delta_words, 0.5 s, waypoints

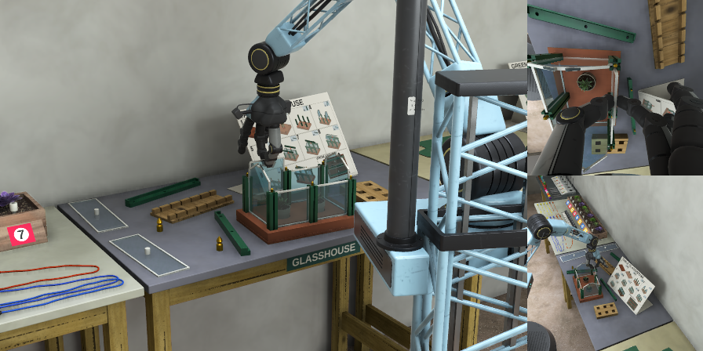R 5 618 2076, -2 100 9, -44 -9 90, 0, tips 0 -12 175, 30 95 176, 0 9 178, -30 103 173. Base. Camera 792, 0 31 95, 100 1 0

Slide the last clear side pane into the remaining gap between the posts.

R left 1 down 39 tipaway 0t500513494i500500500m500479490r500505497
